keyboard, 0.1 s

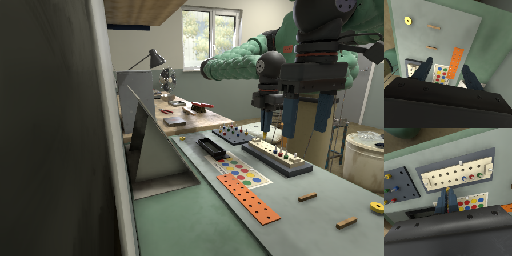R 251 214 662, 0 100 1, 36 0 -93, 5. L 215 121 366, 0 100 0, -94 0 -35, 72. Base. Camera 1193, -1 30 95, 100 3 0

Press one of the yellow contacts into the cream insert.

R> d4 f8 s6 x5
